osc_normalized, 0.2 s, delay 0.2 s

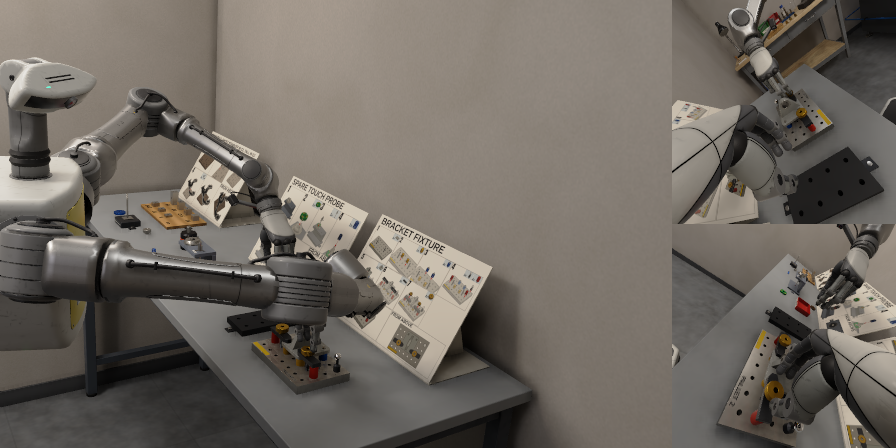R 589 92 94, 0 1 -100, -17 99 1, 36, tips 14 25 134, 25 76 135, 6 80 135, -11 43 71. L 549 366 153, 0 0 -100, -36 93 0, 36, tips 14 -25 134, 26 -76 135, 7 -77 135, -11 -43 71. Base. Camera 275 -1264 815, 24 92 -31, 97 -23 7

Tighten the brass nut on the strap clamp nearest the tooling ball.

[-0.073, 0.224, 0.078, 0.006, 0.000, 0.333, 0.32, 0.000, 0.000, 0.000, 0.000, 0.000, 0.000, -0.001, -0.024, 0.000, 0.000, 0.000, 0.000, 0.000, 0.000, 0.000, 0.000, 0.000, 0.000, 0.32, 0.000, 0.000, 0.000, 0.000, 0.000, 0.000, 0.000, 0.000, 0.000, 0.000, 0.000, 0.000, 0.000, 0.000, 0.000]
